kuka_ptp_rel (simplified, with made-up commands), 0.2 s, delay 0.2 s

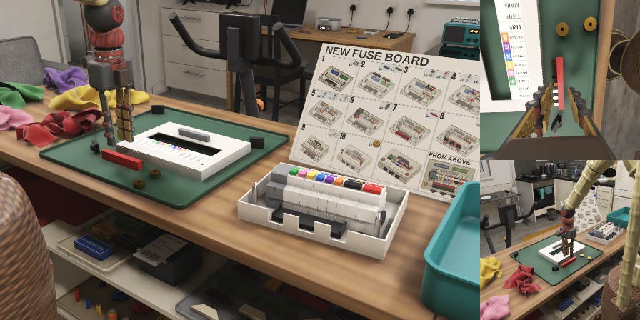R joints -21 2 35 108 0 35 94, 448 160 78, -1 -1 -100, -96 -29 1, 31. Torso joints 248. Base. Camera 24 -811 480, 58 70 -42, 77 -63 0

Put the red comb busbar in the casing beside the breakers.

PTP_REL {A1 -0.01, A2 0.42, A3 0.38, A4 -0.07, A5 -0.02, A6 -0.73, A7 0.02}
